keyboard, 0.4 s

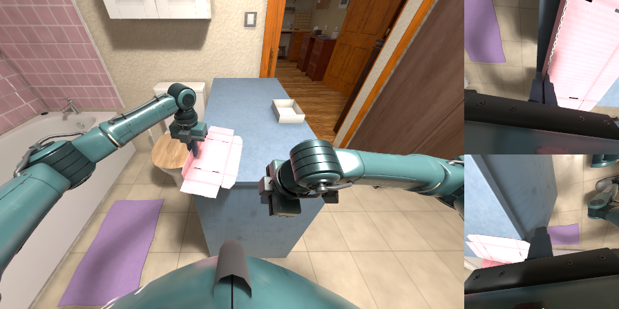R 88 369 234, -17 94 30, -4 30 -95, 0. L -141 386 440, 0 100 0, 99 0 -16, 1. Base. Head 0 42. Camera 1288, 0 67 74, 100 0 0

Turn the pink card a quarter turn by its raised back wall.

L> d21 r1 w7 e30 x1
